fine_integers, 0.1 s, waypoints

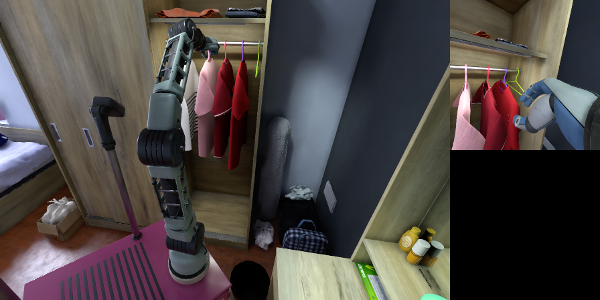R 585 233 1481, 39 59 -71, 91 -12 40, 27, tips 13 22 103, 20 62 105, 5 61 105, -8 34 55, -18 33 49. Camera 54 -645 1588, 50 70 -51, 82 -57 1
58519,23334,148117,-19430,-19825,-11291,2717,1319,2180,10347,1984,6221,10480,504,6093,10458,-820,3363,5509,-1799,3271,4941

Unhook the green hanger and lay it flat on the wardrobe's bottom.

66219,23737,147497,-21229,-18569,-11583,2346,1325,2526,10310,1933,5801,10494,504,5731,10466,-824,3368,5596,-1760,3294,4897
